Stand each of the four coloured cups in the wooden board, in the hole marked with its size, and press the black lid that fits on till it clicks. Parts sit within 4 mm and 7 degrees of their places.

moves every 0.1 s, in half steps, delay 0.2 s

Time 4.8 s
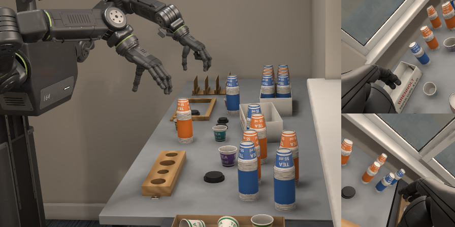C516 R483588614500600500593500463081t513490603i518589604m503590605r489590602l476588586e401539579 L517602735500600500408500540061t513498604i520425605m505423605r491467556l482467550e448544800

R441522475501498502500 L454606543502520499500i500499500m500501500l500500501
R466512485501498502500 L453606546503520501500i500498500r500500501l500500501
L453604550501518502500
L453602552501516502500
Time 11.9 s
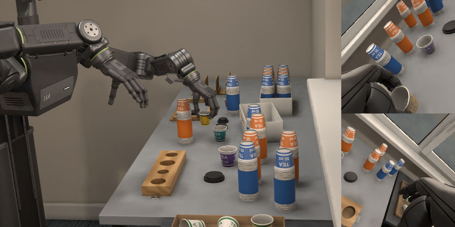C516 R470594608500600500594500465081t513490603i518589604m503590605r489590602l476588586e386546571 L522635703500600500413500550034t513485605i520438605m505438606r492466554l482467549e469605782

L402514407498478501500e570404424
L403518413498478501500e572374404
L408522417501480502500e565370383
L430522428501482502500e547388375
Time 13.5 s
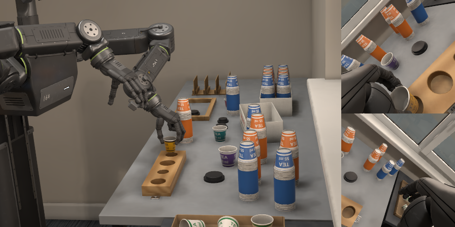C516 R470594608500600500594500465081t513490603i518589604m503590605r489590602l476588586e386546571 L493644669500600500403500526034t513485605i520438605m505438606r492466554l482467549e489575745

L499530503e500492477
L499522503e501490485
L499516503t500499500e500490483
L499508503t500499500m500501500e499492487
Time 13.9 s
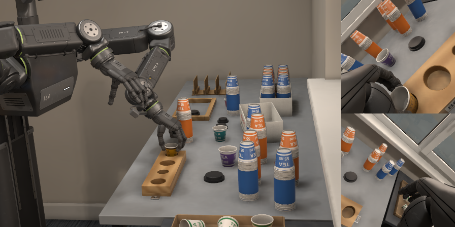C516 R470594607500600500594500465081t513490603i518589604m503590605r489590602l476588586e386546571 L494649669500600500403500526034t513485605i520438605m505438606r492466554l482467549e489572742

L499504503t500501500i500499500m500499500e499498492
Lt500502500i500498500m500498500e500504500
Lt500503500i500497500m500497500
Lt500504500i500495500m500495500
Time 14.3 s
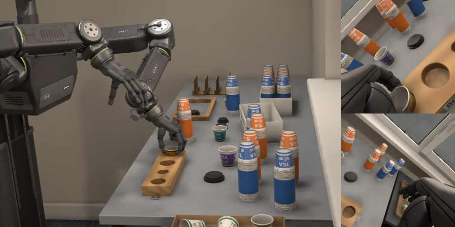C516 R470594607500600500594500465081t513490603i518589604m503590605r489590602l476588586e386545571 L494651669500600500403500525035t513485605i520438605m505438606r492466554l482467549e489571740

Lt500508500i500491500m500491500r500500501l500500501
Lt500506500
hold
Lr500501501
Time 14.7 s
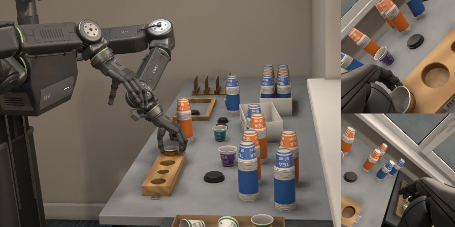C516 R470594608500600500594500465081t513490603i518589604m503590605r489590602l476588586e386546571 L494651669499600500403499526048t512491605i520430605m505431606r492466554l482467549e489571740

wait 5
L499500503
hold
hold
L497474503
L500452504499500498500t500501500
L509438514499494498500t500496500i500502500m500503499r500500499e495454515
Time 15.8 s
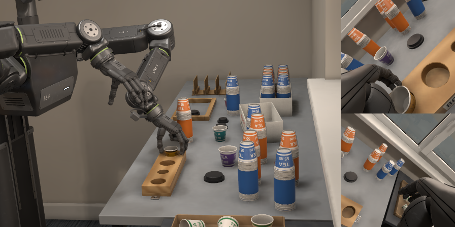C516 R470594607500600500594500465081t513490603i518589604m503590605r489590602l476588586e386546571 L494651669499600500403499526053t512494605i520428605m505428606r492466556l482467550e489572740

L524440529501488497500t500499500i500501500m500501500r500499500e491436523
L545440551502482499500t500497500i500502500m500502500r500500499e488436541
L563440570500480500500t500501500i500499500m500499500r500500501e483448568
L575440585500478500500i500499500e480460587
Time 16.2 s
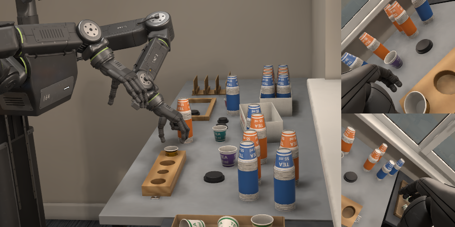C516 R469594607500600500594500465081t513490603i518589604m503590605r489590602l476588586e386546571 L496642672501600500402501522050t513492605i520429605m505429605r492466555l482467550e488565743

L579444596500478500500i500499500e475472593
L580448602500480500500e471480592
L577454606500482500500e469498598
L572460610500484500500r500500499e465506595
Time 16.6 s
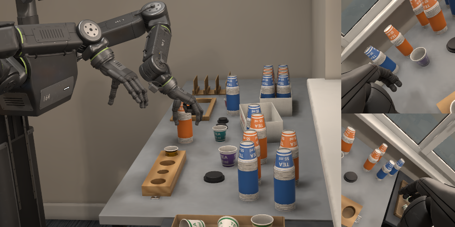C516 R470594608500600500594500465081t513490603i518589604m503590605r489590602l476588586e386546571 L509632686500600500400500510051t512492605i520428605m505429605r492466556l482467550e485557756

L569464615502484499500e462510592
L565468619502486499500e458512587
L560474623502486499500e454510582
L554476625500488500500
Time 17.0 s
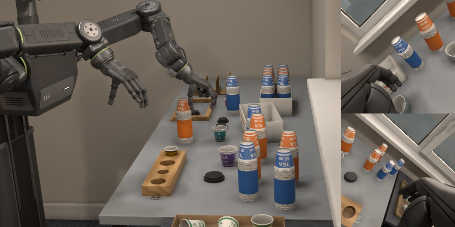C516 R470594608500600500594500465081t513490603i518589604m503590605r489590602l476588586e386546571 L522625704500600500400500500052t512493605i520428605m505428605r492466555l482467550e479557773

L548478627500490500500
L543478629502490499500
L539478631501490497500
L535476632501488497500
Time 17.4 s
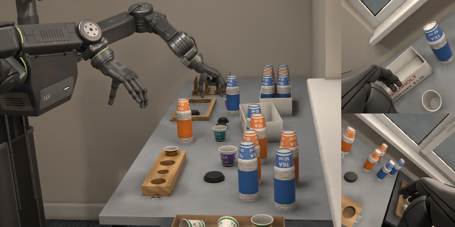C516 R470594608500600500594500465081t513490603i518589604m503590605r489590602l476588586e386546571 L531621726500600499400500493052t512493605i520428605m505428605r492466555l482467550e470560787

L531476632502488499500
L529476632502488499500
L525476634502488499500
L523476634500488500500
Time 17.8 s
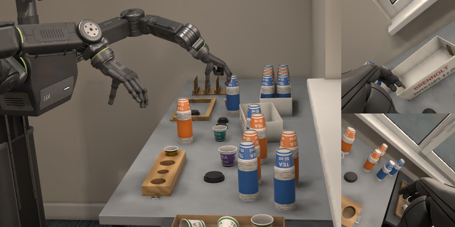C516 R470594608500600500594500465081t513490603i518589604m503590605r489590602l476588586e386546571 L537617748500600500401500487052t512493605i520428605m505428605r492466555l482467550e461565798

L522478635500488500500
L522482635502488499500
L519488634502488499500
L519496634502486499500
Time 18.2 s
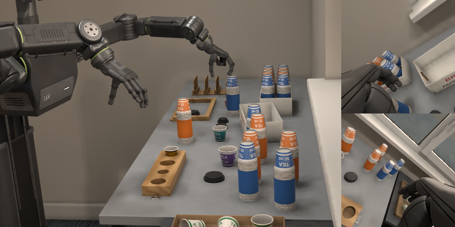C516 R470594608500600500594500465081t513490603i518589604m503590605r489590602l476588586e386546571 L542614771500600499402500480052t512493605i520428605m505428605r492466555l482467550e454570804

L519504634502486499500
L522520631502486499500
L522540626502488499500
L520562614501488497500
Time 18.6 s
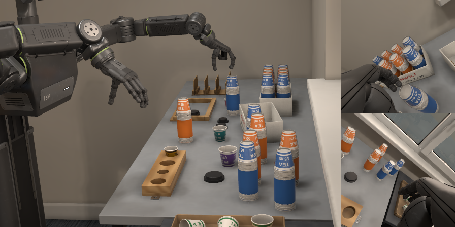C516 R470594608500600500594500465081t513490603i518589604m503590605r489590602l476588586e386546571 L546613794500600500404500473052t512493605i520428605m505428605r492466555l482467550e450572806

L519582600501488497500
L515600580502488499500
L515610561502490499500
L512602543502492499500
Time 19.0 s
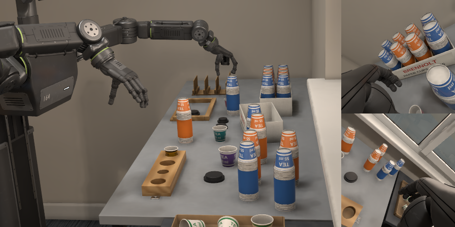C516 R470594608500600500594500465081t513490603i518589604m503590605r489590602l476588586e386546571 L549625813500600499406500466052t512493605i520428605m505428605r492466555l482467550e452573805

L507586529501494497500
L503554514
L500526504
hold
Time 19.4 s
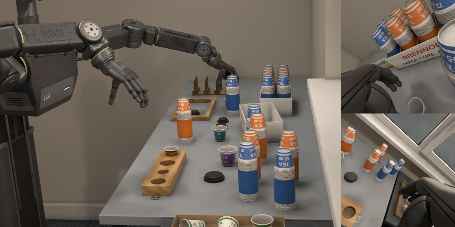C516 R470594608500600500594500465081t513490603i518589604m503590605r489590602l476588586e386546571 L552641821500600500407500462052t512493605i520428605m505428605r492466555l482467550e458576801

hold
hold
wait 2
L497498497
L498498494
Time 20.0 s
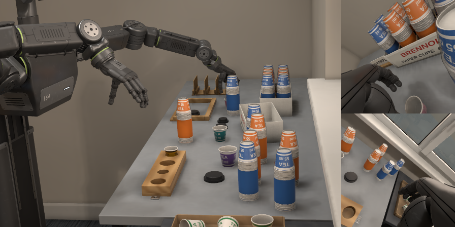C516 R470594608500600500594500465081t513490603i518589604m503590605r489590602l476588586e386546571 L552644821500600500408500462052t512493605i520428605m505428605r492466555l482467550e459577800

hold
hold
hold
hold
L496510500
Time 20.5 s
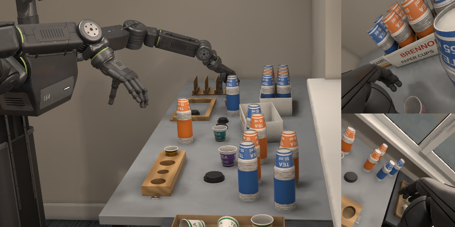C516 R470594608500600500594500465081t513490603i518589604m503590605r489590602l476588586e386546571 L552644821500600500408500462052t512493605i520428605m505428605r492466555l482467550e459577800

L494524502501500502500
L494536502
L496542501
L497540499
L497532499t500499500i500503500m500503500
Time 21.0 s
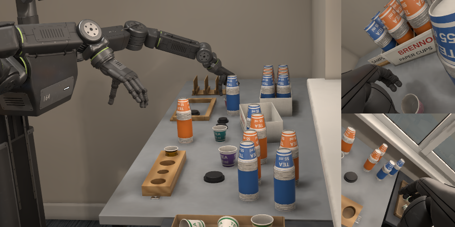C516 R470594608500600500594500465081t513490603i518589604m503590605r489590602l476588586e386546571 L552647821500600500408500462052t512493605i520428605m505428605r492466555l482467550e460578799

L497520499t500493500i500508500m500508500
L497510499t500490500i500511500m500511500
L497504499t500490500i500505500m500505500
L497502499t500497500i500504500m500504500
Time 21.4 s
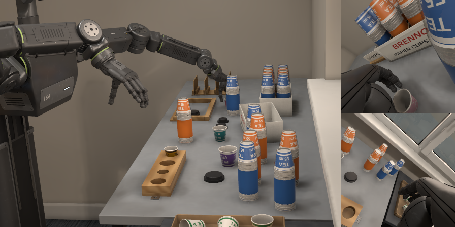C516 R470594608500600500594500465081t513490603i518589604m503590605r489590602l476588586e386546571 L552653821499600500408500462047t512491605i520431605m505432605r492466555l482467550e462581798

hold
Lt500496499i500504499m500504499r500500499l500500499
Lt500498500i500501500m500501500r499500500l500500501
Lt500495499i500502500m500502500l501500500
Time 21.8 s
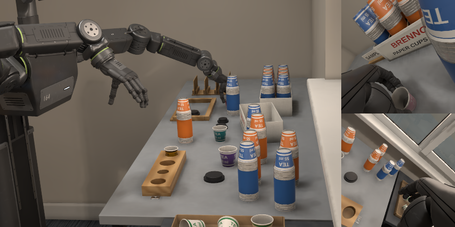C516 R470594608500600500594500465081t513490603i518589604m503590605r489590602l476588586e386546571 L552654821499600500408500462032t512484605i520439605m505439605r492466555l482467550e463581797

Lt501495499i500503500r500499498l500500498
Lm500503499r500500497
L497482499t500498500
L497456497i499502500m500501500r500500499
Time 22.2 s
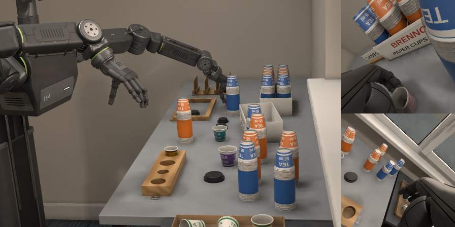C516 R470594608500600500594500465081t513490603i518589604m503590605r489590602l476588586e386546571 L552654821500600500408500462028t513481604i520440605m505440605r491466555l482467549e463581797

L498422494501502497500t500499500
L497392493501506497500i500501500
L499372485500508500500r500500501l501500501
L500364477500512500500
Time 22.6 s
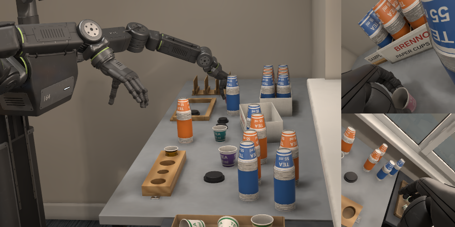C516 R470594608500600500594500465081t513490603i518589604m503590605r489590602l476588586e386546571 L552649821500600500408500462028t512482605i520441606m505441605r492466552l482467547e461579799

L503366463500514500500r500500501
L505372447500518500500t500499500l500500501
L508386424500522500500r500500501
L508406403500526500500
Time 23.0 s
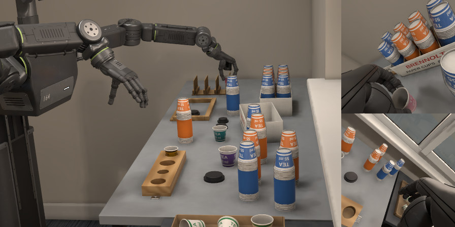C516 R470594608500600500594500465081t513490603i518589604m503590605r489590602l476588586e386546571 L552627818500600501405501468028t512482605i520441606m505441605r492466553l482467548e455574803

L507434384500528500500e509478490
L506462369500530500500e515480488
L499486363500530500500
L492504362498528501500
